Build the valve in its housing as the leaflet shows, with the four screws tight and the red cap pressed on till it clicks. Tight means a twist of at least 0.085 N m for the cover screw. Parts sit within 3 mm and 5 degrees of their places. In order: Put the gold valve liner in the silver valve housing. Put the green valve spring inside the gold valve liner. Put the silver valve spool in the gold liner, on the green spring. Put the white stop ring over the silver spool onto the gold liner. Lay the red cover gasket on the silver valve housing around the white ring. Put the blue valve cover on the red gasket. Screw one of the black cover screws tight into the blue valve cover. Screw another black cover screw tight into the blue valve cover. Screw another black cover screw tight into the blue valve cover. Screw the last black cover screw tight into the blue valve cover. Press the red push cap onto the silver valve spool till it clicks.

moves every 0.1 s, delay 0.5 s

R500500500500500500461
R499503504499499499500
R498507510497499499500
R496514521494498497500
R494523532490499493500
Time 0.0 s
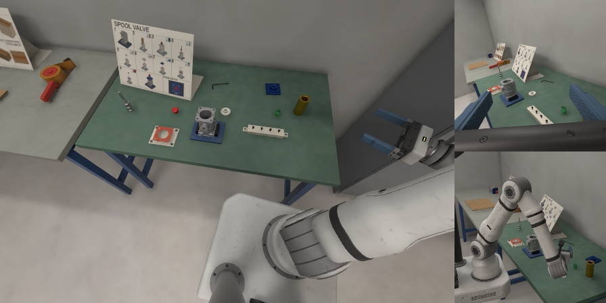C562 R599610332424507565565506576110e596528275

R493527538487500491500
R493528538486502490500
R495527536486504489500
R496525535486506489500
R496524534487508489500
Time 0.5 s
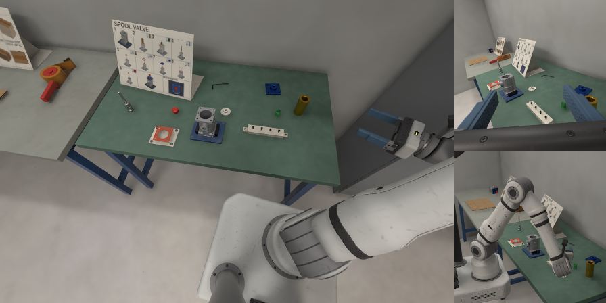C562 R597616340423517562564509577083e595529281

R496524533487509489500
R497524533488509489500
R497524534489510489500
R498525535489511488500
R497525536489511488500
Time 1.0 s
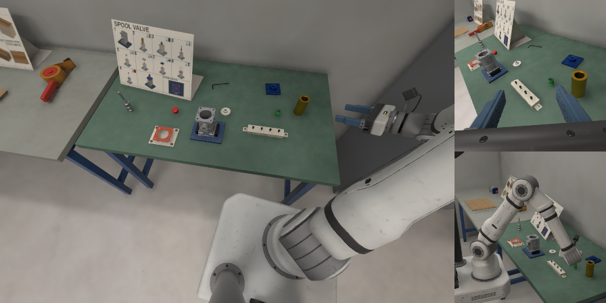C562 R594630360434546559572515568071e589529291

R497526538491511489500
R497527541492512489500
R497527542494511489500
R496526541496510490500
R496522534497507493500
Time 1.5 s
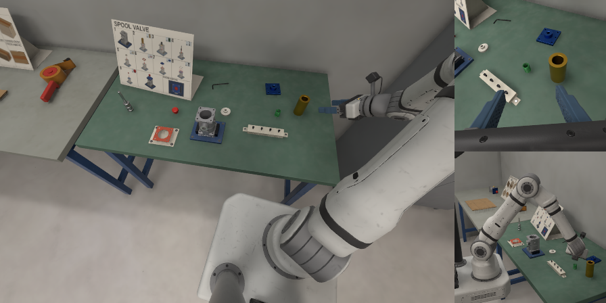C562 R592643379456569557585512551071e581530301

R497515524498504496500
R499507513500503497500
R500502504
hold
hold
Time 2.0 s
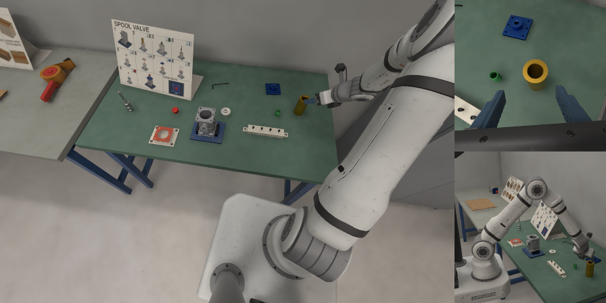C562 R590657401478581555594502534071e575538316

R500500501
R499503505
R498508509
R496514512
R495517513
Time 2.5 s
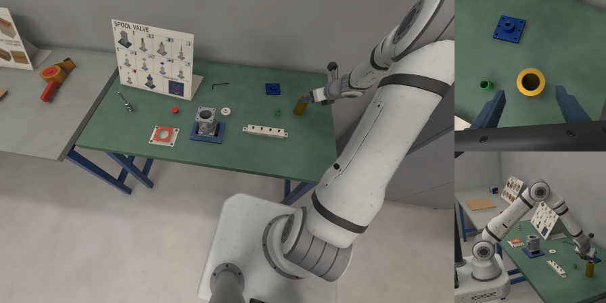C562 R590659404482581555595500532071e574540319

R496515512
R498512509
R499506504
hold
hold
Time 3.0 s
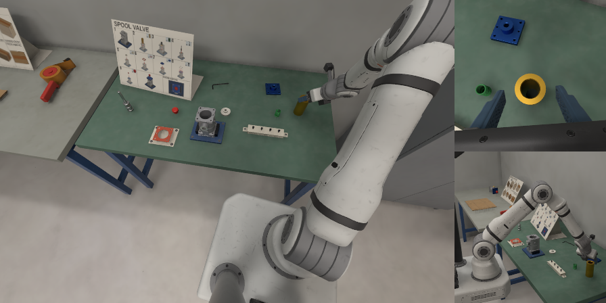C562 R588665409482581555595500532071e575545324

R500500500
R500500500500499500460
R500500500500499500460
R500500500500500500460
R500500500500501500460
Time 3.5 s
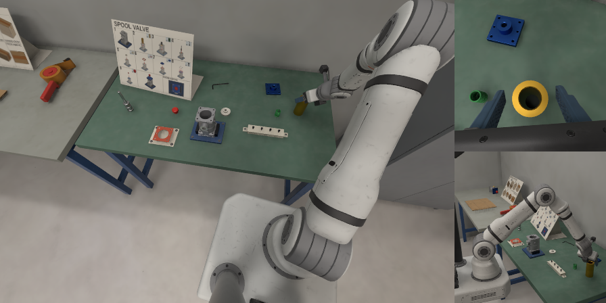C562 R588668411482581555595500532071e575548326

R500499500500500500460
R500499500500500500490
R500498500500500500490
R500491500500500500490
R498481499
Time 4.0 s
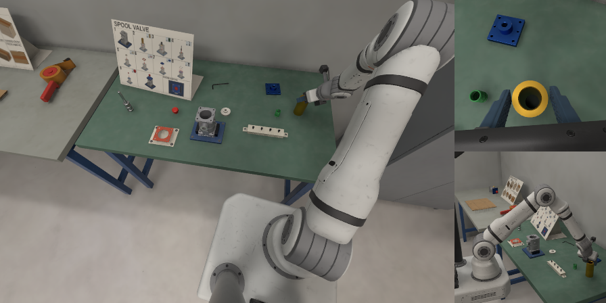C562 R588668411482581555595500532048e575548327

R490469495
R480460491500499500500
R469461487500497500500
R462466484500496500500
R458472482500496500500
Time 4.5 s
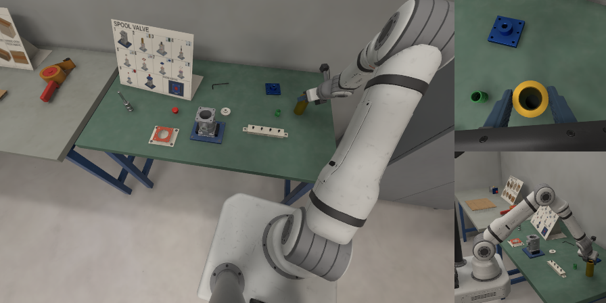C562 R587665411482582555595500532048e574546325

R455475481500496500500
R454478480501496501500
R453480480500495501500
R453482480500494500500
R453483480500494500500
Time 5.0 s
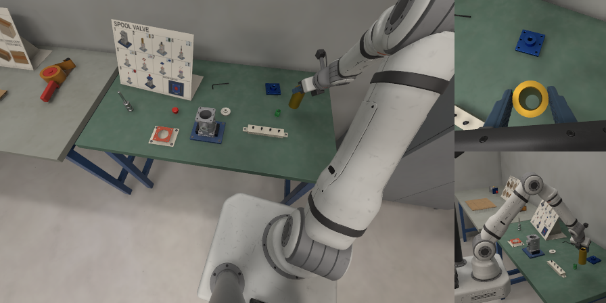C562 R573647405480582554593500536048e565533315

R452485479500494500500
R452486479500494500500
R452487479500493500500
R451488479500492501500
R451489479500492501500
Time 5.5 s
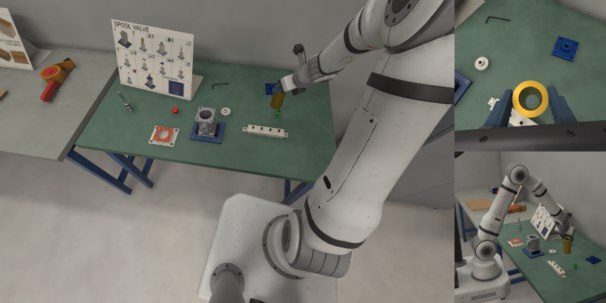C562 R545636394474581552589500545048e550521300

R451490479500492500500
R451491479500492500500
R450494479500491501500
R451496479500490501500
R455500481500490500500
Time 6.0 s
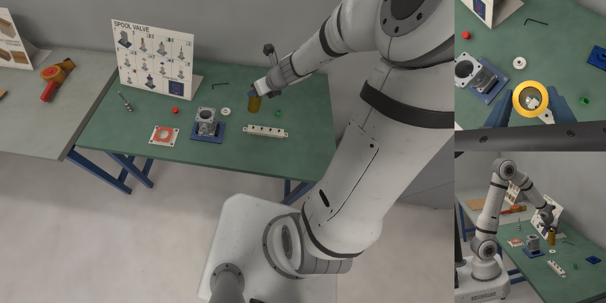C562 R518630382468581548583500556048e541516289

R468504486500493500500
R481507491500496500500
R492505496
hold
hold
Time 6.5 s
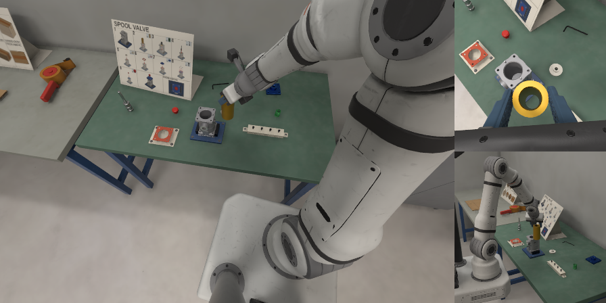C562 R492628371460582542572500569048e534515283

hold
hold
R494499506
R487499512
R482500518
R479500521
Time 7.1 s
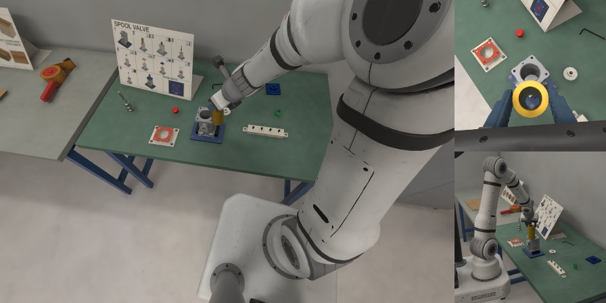C562 R486630369459582541570500572048e532515284

R477501522
R478504520
R486510513
R495516505
R500516500
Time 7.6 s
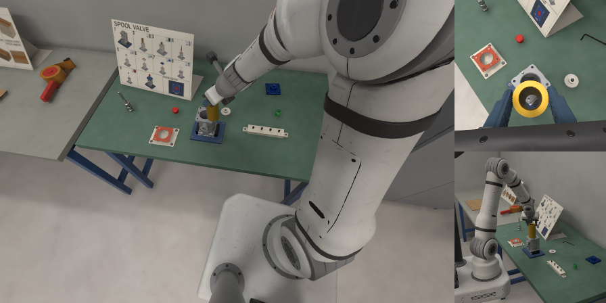C562 R479630376459582540570500572048e528518290

R501515499
R501520499
R501527499
R501532499
R501531499
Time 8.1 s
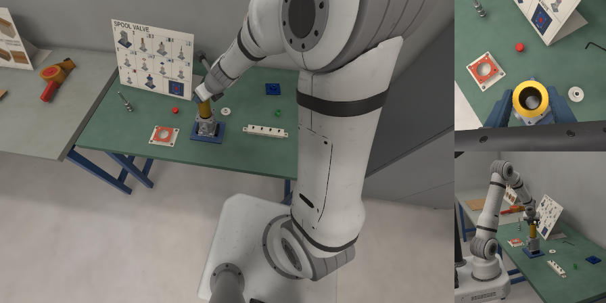C562 R473636382459582540570500572048e524522298

R501526499
R501520499
R501510499
hold
R500500500
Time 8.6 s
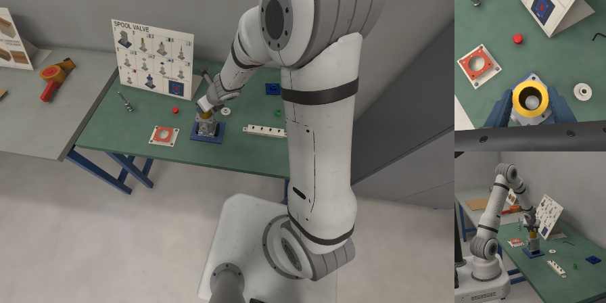C562 R473651382458581541570500572048e519529308

hold
hold
hold
hold
R500500500500500500514
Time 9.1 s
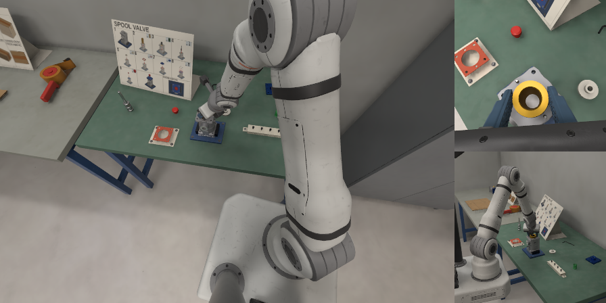C562 R473657382459581541570500572048e518531311

R500500500500500500512
hold
hold
hold
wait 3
R500492500
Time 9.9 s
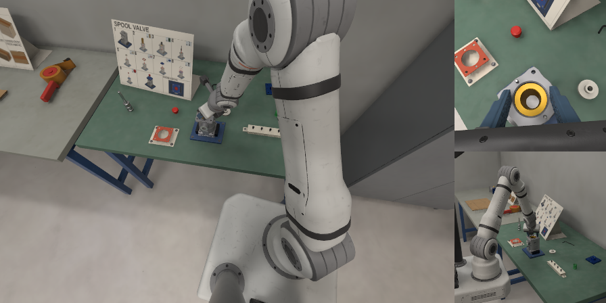C562 R473657382459581541570500571060e518532311

R502484501501500501500
R515478505502502501500
R531478508503504501500
R543488511502505500500
R550501512500506500500
R551511513499506499500
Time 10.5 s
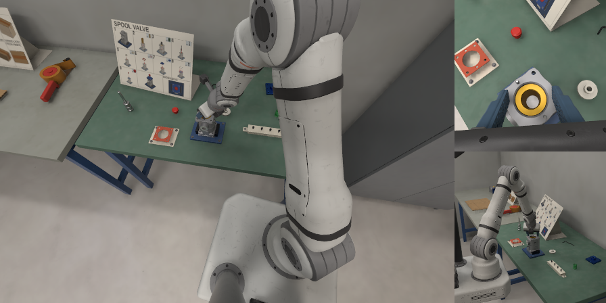C562 R473653382458581541570500572060e519530309

R551514512499505499500
R550516511498505499500
R551517512498505499500
R550519512499504499500
R549520511499504500500
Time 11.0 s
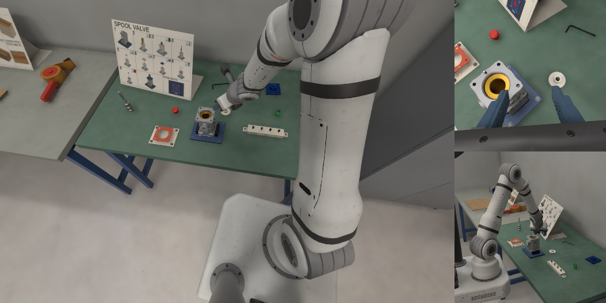C562 R496650388462580546576499565060e530527309

R549520511499504500500
R549520512499504500500
R548521511499505500500
R547522511500505500500
R547522511500504499500
